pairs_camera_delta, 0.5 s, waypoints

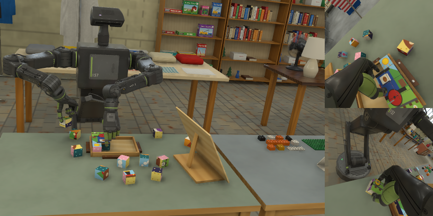R -462 51 1661, -11 94 32, 54 -21 82, 22, tips 15 20 124, 15 71 125, 7 43 69, -10 41 61, -21 40 55. L -260 144 1601, -18 79 59, -18 -62 76, 34, tips 15 -13 125, 15 -81 126, 6 -43 74, -10 -40 66, -22 -39 60. Base. Camera 742, 11 -94 -33

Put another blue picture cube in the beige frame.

R: position x=+69 y=+8 z=+1 rotation rx=-4.7 ry=+37.2 rz=+12.3 grip=-15 thumb thumb_x=+0 thumb_y=+5 thumb_z=-1 index index_x=+1 index_y=-5 index_z=-1 middle middle_x=+0 middle_y=+0 middle_z=+0 ring ring_x=+0 ring_y=+0 ring_z=+0 little little_x=+0 little_y=+0 little_z=+0 | L: position x=+45 y=-31 z=+13 rotation rx=-0.7 ry=-7.5 rz=-3.4 grip=+1 thumb thumb_x=+0 thumb_y=+0 thumb_z=+0 index index_x=+0 index_y=+0 index_z=+0 middle middle_x=+0 middle_y=+0 middle_z=+0 ring ring_x=+0 ring_y=+0 ring_z=+0 little little_x=+1 little_y=+0 little_z=+0 | base forward=+0 left=+0 turn_left=+0.0
